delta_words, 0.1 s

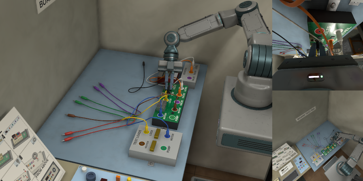R 163 942 1334, -7 75 -65, 99 0 -10, 10. Base. Camera 1008, 1 58 81, 100 -1 0

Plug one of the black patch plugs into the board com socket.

R down 13 tipaway 1 close 10 B500500500
